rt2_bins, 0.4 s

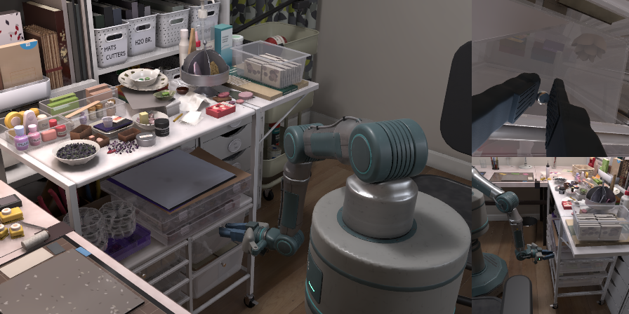R 354 -559 88, 82 -53 -21, 55 84 4, 14. Camera 394 1039 1185, -4 -89 -45, -100 4 2

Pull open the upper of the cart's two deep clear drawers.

0 118 138 128 128 128 128 255
